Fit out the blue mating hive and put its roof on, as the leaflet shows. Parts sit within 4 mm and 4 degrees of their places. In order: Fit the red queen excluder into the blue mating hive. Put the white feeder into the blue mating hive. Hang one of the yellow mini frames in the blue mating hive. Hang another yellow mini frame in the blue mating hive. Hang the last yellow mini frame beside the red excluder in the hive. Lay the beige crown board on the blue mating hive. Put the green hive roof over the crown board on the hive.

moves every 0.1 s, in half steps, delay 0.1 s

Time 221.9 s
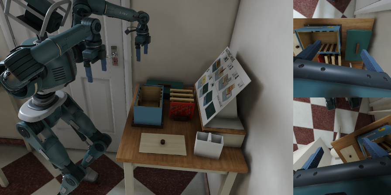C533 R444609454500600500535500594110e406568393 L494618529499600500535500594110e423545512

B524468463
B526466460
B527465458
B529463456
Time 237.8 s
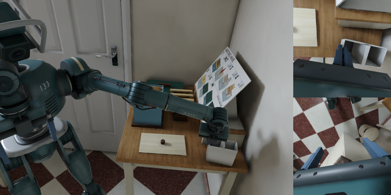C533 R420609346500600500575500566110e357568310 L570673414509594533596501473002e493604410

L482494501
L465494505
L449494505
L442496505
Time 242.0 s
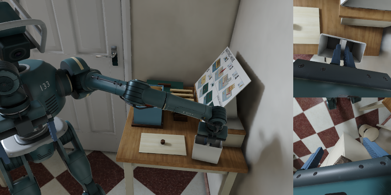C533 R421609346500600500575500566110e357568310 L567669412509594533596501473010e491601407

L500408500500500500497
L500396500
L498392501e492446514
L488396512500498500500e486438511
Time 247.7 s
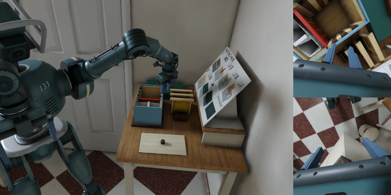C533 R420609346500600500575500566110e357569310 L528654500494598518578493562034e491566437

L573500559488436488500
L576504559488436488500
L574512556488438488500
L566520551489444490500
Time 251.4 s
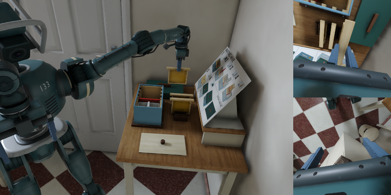C533 R420609346500600500575500566110e357569310 L544630520501600501510499599019e495574465

L399498489
L399502491
L402504492e472460466
L405510490e472464473
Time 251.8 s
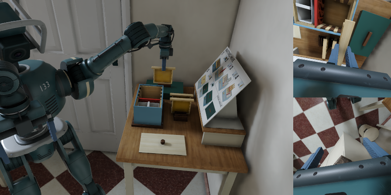C533 R420609346500600500575500566110e357569310 L522629518501600501510499599019e490562453

L425516492
L453522496
L478518499
hold
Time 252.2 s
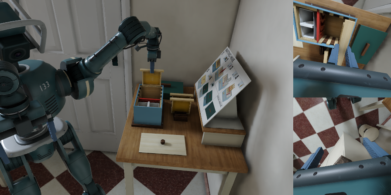C533 R420609346500600500575500566110e357569310 L508633516501600501510499599019e485557448

L500502500
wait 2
L500500500
L500502500
L500512500
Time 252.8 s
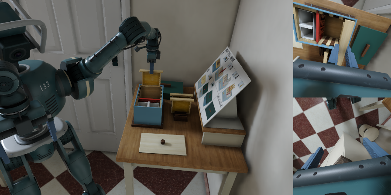C533 R420609346500600500575500566110e357569310 L508634516500600501510499599019e485557448

L500528500
L500554500
L502576499
L500584500e519522524
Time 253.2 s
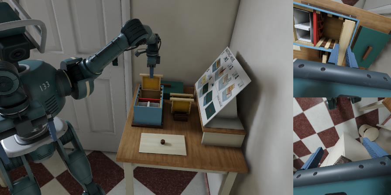C533 R420609346500600500575500566110e357569310 L508643516500600501510499599019e487559449

L500582500e517522527
L500566500e514520522
L500548500e510516517
L500534500
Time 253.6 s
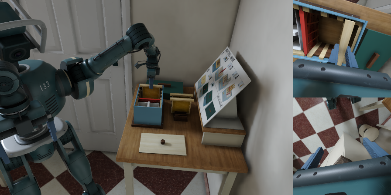C533 R420609347500600500575500566110e357568310 L508659517500600501510499599019e491564455

L500526500
L500518500
L500514500
hold
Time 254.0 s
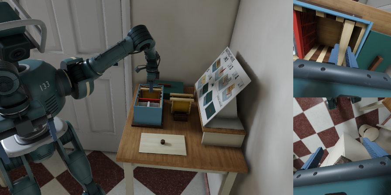C533 R420609346500600500575500566110e357568310 L508664517500600501510499599019e492566457

hold
L500502500500500500510
L500502500500500500506
L500500500
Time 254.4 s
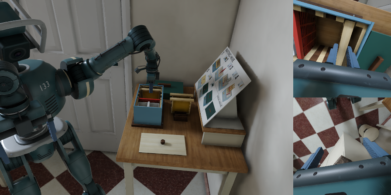C533 R420609346500600500575500566110e357568310 L508665517500600501510499599028e493567457

hold
L500496500
L500480500
L506462499
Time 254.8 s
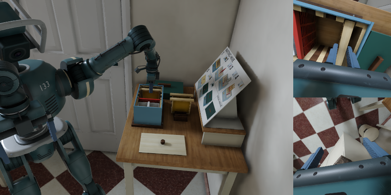C533 R420609346500600500575500566110e357568310 L508664517500600501510499599025e492567457

L534454494
L564452489500500500508
L588470484
L601490481
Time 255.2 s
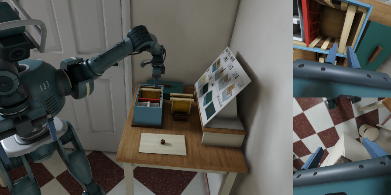C533 R420609346500600500575500566110e357568310 L518654515500600501510499599032e492566453

L605500481e520536509
L605502481
L602508483
L596518484
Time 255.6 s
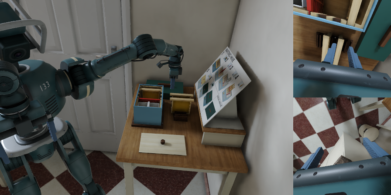C533 R420609346500600500575500566110e357569310 L541654510500600501511499599033e497574453

L565528488
L532530495
L511518498
hold
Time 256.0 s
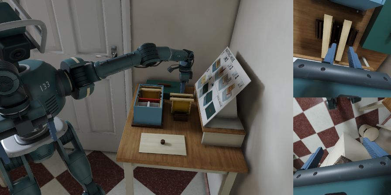C533 R420609346500600500575500566110e357569310 L553660508500600501511499599033e501584458

hold
hold
L501508502
L501520502
L500530500
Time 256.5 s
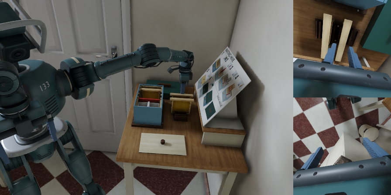C533 R420609346500600500575500566110e357569310 L553661508500600501511499599033e501585458

L500532500
L498528501
L498520501
L500510500
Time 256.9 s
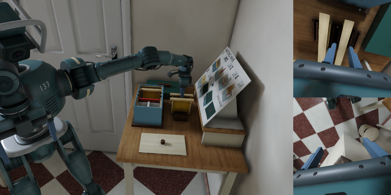C533 R420609346500600500575500566110e357569310 L553668508500600501511499599033e502588459

hold
hold
L500500500498500501467
hold
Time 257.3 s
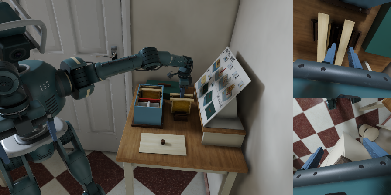C533 R420609346500600500575500566110e357569310 L553669508500600501511499599033e502589459

hold
hold
L500498500
L500488500
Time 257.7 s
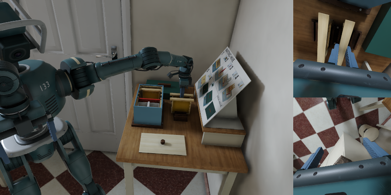C533 R420609346500600500575500566110e357569310 L553669508500600500511500599019e502589460

L500472500
L500446500
L500424500
L500410500e485456498
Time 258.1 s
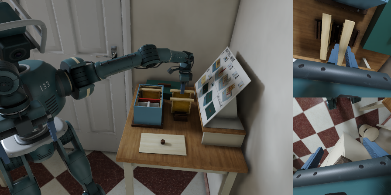C533 R421609346500600500575500566110e357569310 L553660508500600500511500599019e501586459

L499404498e483456499
L495402499e482456497
L481408500
L452430499
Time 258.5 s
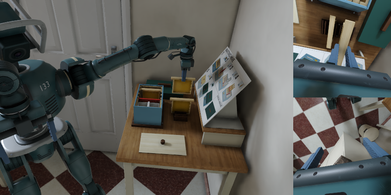C533 R420609346500600500575500566110e357568310 L552638508500600500511500599019e498576458

L423454497
L407476498
L400494498501500502500
L400502498e464456461
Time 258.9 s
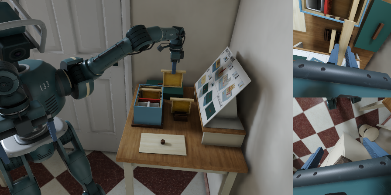C533 R420609346500600500575500566110e357568310 L535629508501600500510500599019e491564450

L400504498e462460469
L402506496e467468473
L411510496e473474479
L438518498
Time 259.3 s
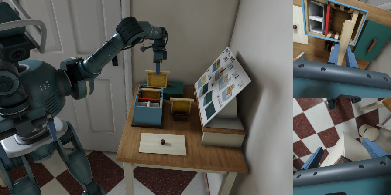C533 R420609346500600500575500566110e357569310 L513630507501600500510500599019e484556442

L468522501
L488514500
hold
L500500500
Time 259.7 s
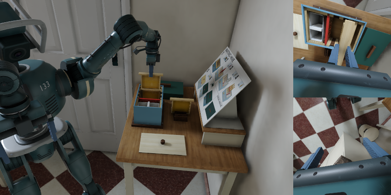C533 R421609347500600500575500566110e357568310 L507634507500600500510500599019e482554441

hold
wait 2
L500514500
L500530500
L500554500
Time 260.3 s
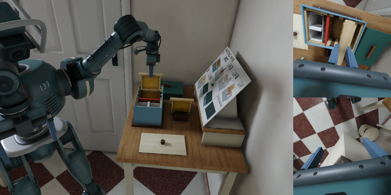C533 R420609346500600500575500566110e357568310 L507635507500600500510500599019e482554441

L502574499
L500584500e521520527
L500582500e520520530
L500566500e517520525
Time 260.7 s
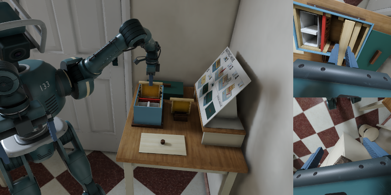C533 R420609346500600500575500566110e357568310 L507650507500600500510500599019e486558445

L500548500e513516518
L500534500
L500524500
L500518500
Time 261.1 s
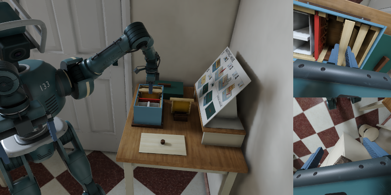C533 R420609346500600500575500566110e357568310 L507662507500600500510500599019e490562450

L499514498
L499508498
L500502500
hold
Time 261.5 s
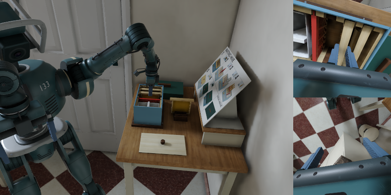C533 R420609346500600500575500566110e357568310 L507665507500600501510499599019e490563451

hold
L500502500500500500510
L500502500500500500506
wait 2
L500490500
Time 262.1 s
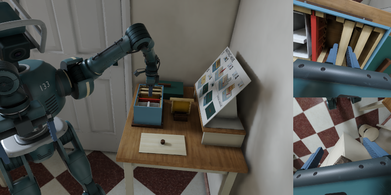C533 R420609346500600500575500566110e357568310 L507665507500600501510499599025e491563451

L500472500
L518456496
L548450487
L576460482500500500508
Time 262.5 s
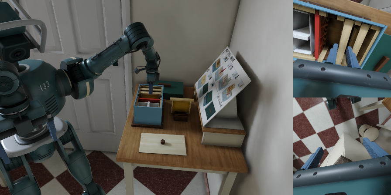C533 R420609347500600500575500566110e357568310 L508660507500600501510499599025e489562448

L596480477e515522486
L604494474e521532496
L607500472e524540502
L605506473
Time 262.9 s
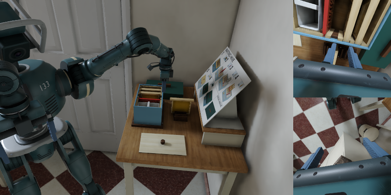C533 R420609346500600500575500566110e357568310 L528654502500600501510499599033e492566444

L602514475
L580522482
L548530490
L520526495499502498500
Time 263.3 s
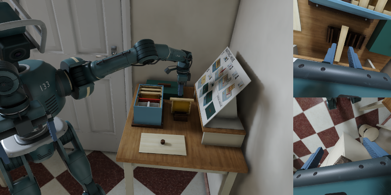C533 R421609346500600500575500566110e357568310 L549657496499600501510499599033e499578447

hold
hold
hold
hold
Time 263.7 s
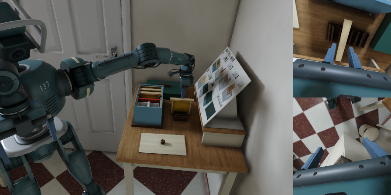C533 R420609346500600500575500566110e357568310 L552660495499600500511500599033e500581448

L500510500
L502520499
L500528500
L500532500
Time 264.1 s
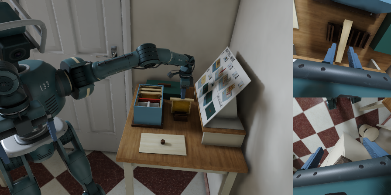C533 R420609346500600500575500566110e357568310 L552662495500600500511500599033e500582448

L500528500
L500520500
L500510500
hold
